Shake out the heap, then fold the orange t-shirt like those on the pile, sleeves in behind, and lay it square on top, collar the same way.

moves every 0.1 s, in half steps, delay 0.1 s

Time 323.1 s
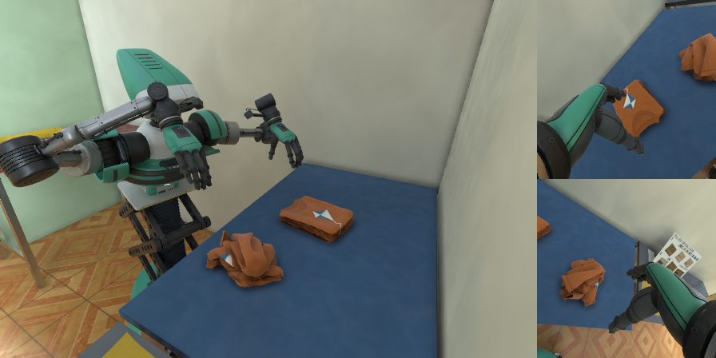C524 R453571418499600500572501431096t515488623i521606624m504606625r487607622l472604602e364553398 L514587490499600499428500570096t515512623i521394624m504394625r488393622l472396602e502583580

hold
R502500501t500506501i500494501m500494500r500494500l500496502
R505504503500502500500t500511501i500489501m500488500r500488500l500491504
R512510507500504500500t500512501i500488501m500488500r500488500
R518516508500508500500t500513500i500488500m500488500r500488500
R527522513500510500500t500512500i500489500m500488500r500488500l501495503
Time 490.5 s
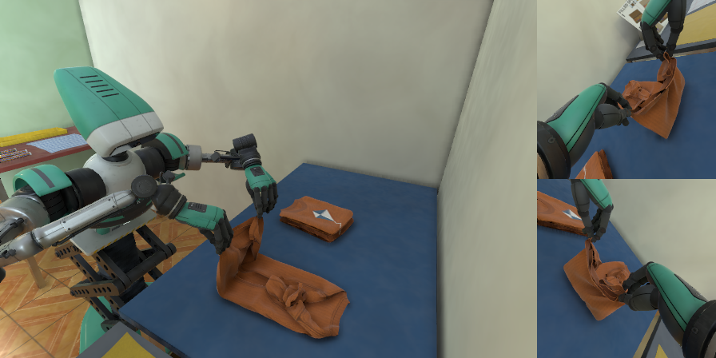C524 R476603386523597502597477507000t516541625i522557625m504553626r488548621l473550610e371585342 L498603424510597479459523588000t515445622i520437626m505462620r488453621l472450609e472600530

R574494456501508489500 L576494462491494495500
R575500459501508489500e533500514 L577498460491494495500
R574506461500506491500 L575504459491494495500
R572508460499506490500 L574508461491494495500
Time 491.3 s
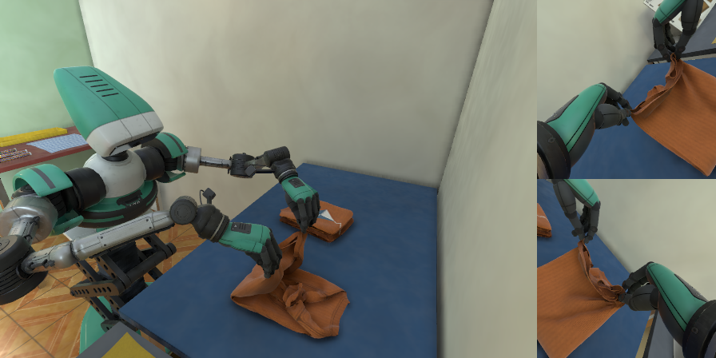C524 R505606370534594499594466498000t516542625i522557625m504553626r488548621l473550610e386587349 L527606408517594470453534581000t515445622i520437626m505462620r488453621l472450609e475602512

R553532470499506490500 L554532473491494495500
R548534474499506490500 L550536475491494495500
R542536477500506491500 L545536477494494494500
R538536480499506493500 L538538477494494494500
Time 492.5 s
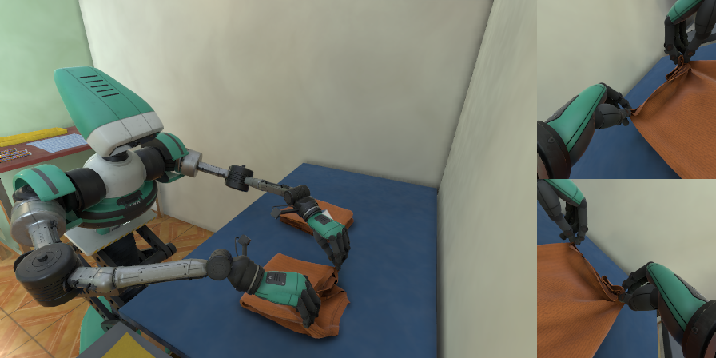C524 R524627359546589494588453489000t516542625i522557626m504553626r488548621l473550610e396598357 L546627397527589462449547572000t515445622i520437626m505462620r488453621l472450609e473609501

R504528497 L504528497
R503522499499502497500 L502524496497498496500
R501522498499502497500 L502522501497498496500
R500518500500502496500 L500518500
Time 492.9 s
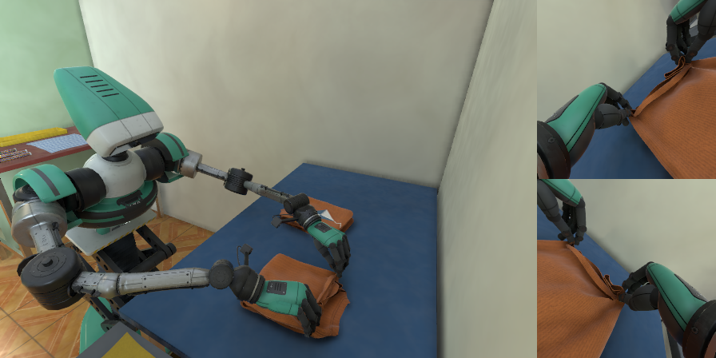C524 R525632359548587493586451487000t516542625i522557626m504553626r488548621l473550610e396601358 L547633396529587460449549570000t515445622i520437626m505462620r488453621l472450609e472612500

R500510500499502497500 L500510500498498499500
hold
hold
hold
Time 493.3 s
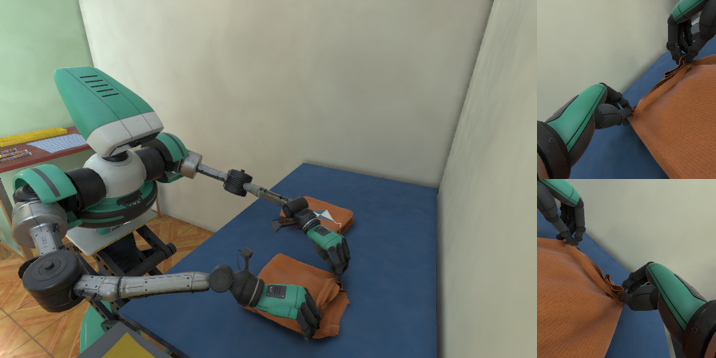C524 R525634359549587492585450486000t516542625i522557626m504553626r488548621l473550610e396603358 L547635396530586460448550569000t515445622i520437626m505462620r488453621l472450609e471614501

hold
R499500502 L498500499
R501502503 L496500495
L495500493
R501502503 L496500491
hold
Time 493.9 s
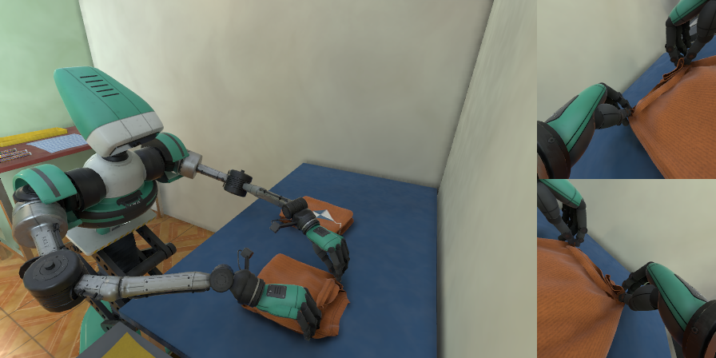C524 R525634359549587492585450486000t516542625i522557626m504553626r488548621l473550610e396603358 L547635395530587460448550569000t515445622i520437626m505462620r488453621l472450609e471614500

hold
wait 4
Rt505541475i497478489m500488493r500502501l499502500 Lt506469479i499527489m500499500r500498501l500499500
Rt501520490i498491496m500499497r499510501l499508501 Lt502492494i500514495m499487504r499490501l499493501
Rt499492498i498507499m500512499r500517501l499516501 Lt499521502i499498498m499475505r499478502l499481501
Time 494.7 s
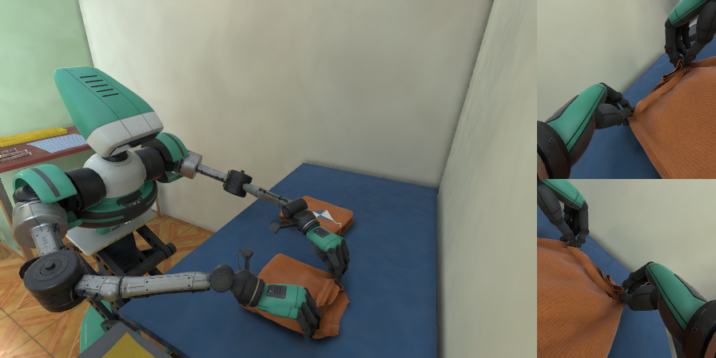C524 R525635359549587492585450486000t516542625i522557626m503553625r488549622l472551610e396603358 L547635395530586460448550569000t517445622i523437626m505461620r488452622l472449609e471614500

Rt499481500i499512500m501514500r500521501l500516500 Lt498531503i498493499m499471506r500484500l500480500
Rt499478500i500514500m501516500r501513500 Lt499534503i498492500m499478505r501492499l501486499
Rt500486501i500508500m500508500r500506499l501507499 Lt499520501m500489501r501495499
Rt500496500i500502500m500503500l501505499 Lt500506500i500498500l501498499
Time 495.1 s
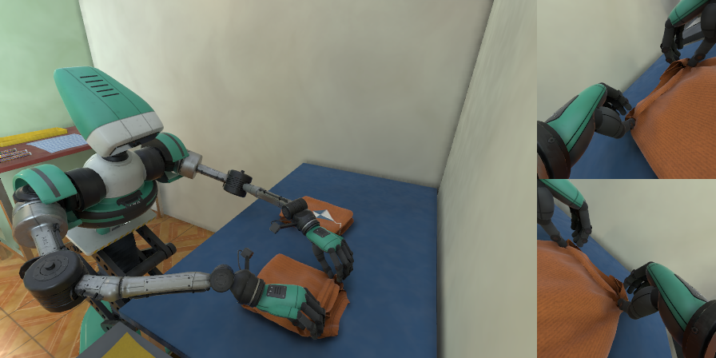C524 R525635359549587492585450486030t515525624i521570625m504570625r488570622l472568610e396603358 L547635395530586460448550569028t515475624i521430625m504433626r488434622l472429610e471614500

Lt500499500r500496500
R500498500
R501498498502500501500 L500498500502500501500
R504494497501500503500m500499500 L501494498
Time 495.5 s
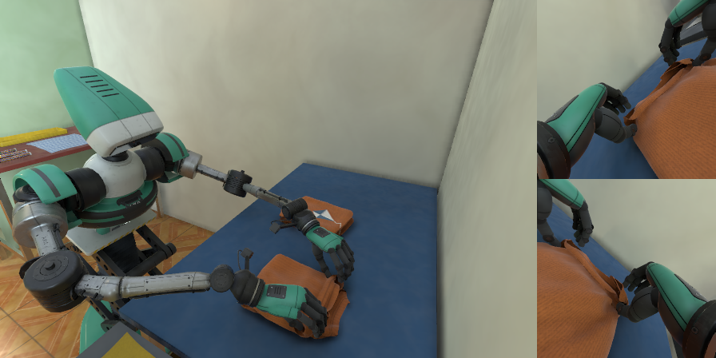C524 R525635359549587492585450486032t515523624i521570625m504571625r487570621l473572609e396603358 L547635395530586460448550569032t515477624i521430625m504430625r488429622l472428609e471614499

R507492499500500504500 L503490495503500504500
R511490497501500507500 L507490492504500505500
R513492493501500507500 L510488490507500504500
R520490493502500505500 L514490487505500503500
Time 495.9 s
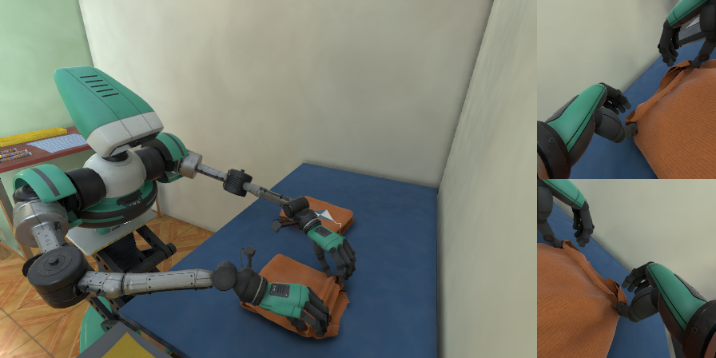C524 R527633358546588493587453486032t515523624i521570625m504570625r487570621l473573609e399600360 L548634394528588462447547571032t515476624i521430625m504430625r488429622l472428609e471611496

R525492491 L520490484504500502500
R524488493501500503500 L520490484
R517484494 L516484488502500501500
R506474497 L506476497500500500500
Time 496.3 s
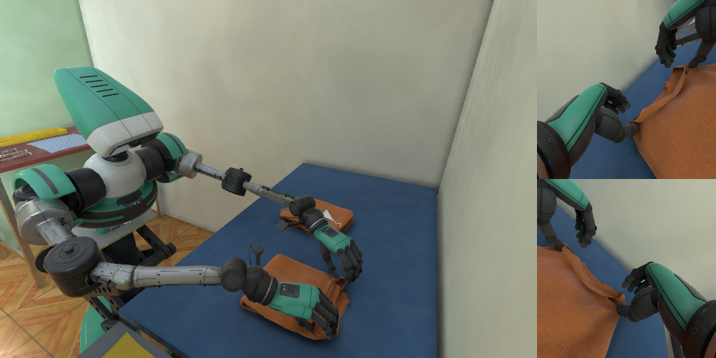C524 R531632357544590493588456486032t515523624i521570625m504570625r487570621l473573609e404598364 L551632391527589464447545572032t515476624i521430625m504430625r488429622l472428609e471607490

R501462498498498499500 L501460503498502499500
R496454500 L497454505
R492456502500496500500 L494452506500504500500
R488462505501496503500 L491460509504504502500
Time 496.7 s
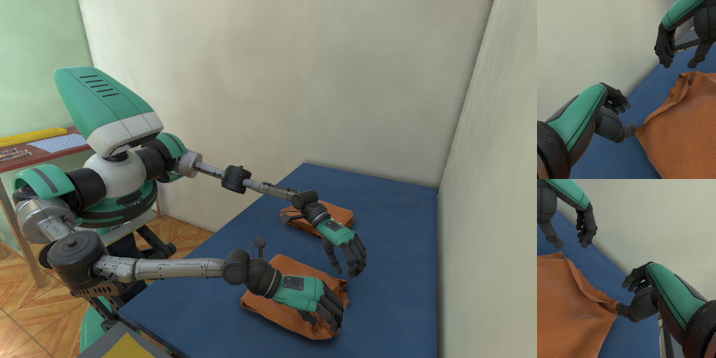C524 R532625357544590493589456487032t515523624i521570625m504570625r487570621l473573609e404595365 L552625391526589464447545572032t515476624i521430625m504430625r488429622l472428609e472604489

R484464507501494507500 L485464510507504504500
R477468513501494510500 L477468513509504505500
R471468516500494512500 L469468515510504508500e509482525
R464470519500494512500 L463472521510504508500e509486533
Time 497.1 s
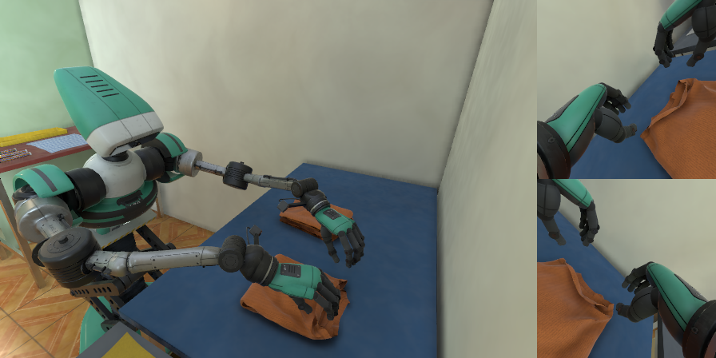C524 R529619358541591495591459490032t515523624i521570625m504570625r487570621l473573609e403592363 L549618393524591466449541575032t515476624i521430625m504430625r488429622l472428609e473601491

R461472522500494512500 L458472523510504508500
R457474524501494510500 L455476523511504506500
R456480526500494512500 L453480524510504508500
R454482525500494512500 L453482524508504507500
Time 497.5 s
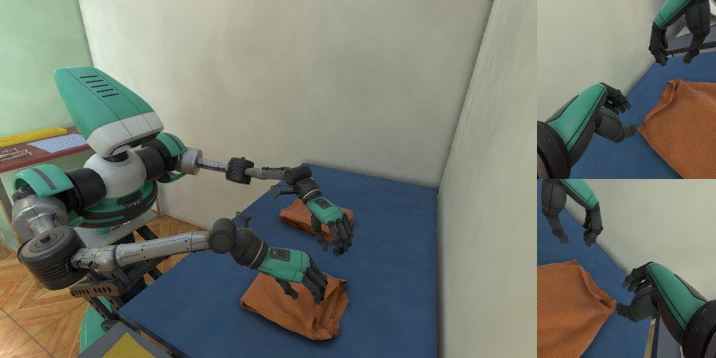C524 R521613362534594497594466493032t515523624i521570625m504570625r487570621l473573609e398589358 L541613397519594472449534579032t515476624i521430625m504430625r488429622l472428609e474599497

R456484526502494513500 L453486524508504507500
R457490524502494513500 L455490523510504508500
R460494523500494512500 L459494521511506508500
R462500520500494512500 L460498519512506507500
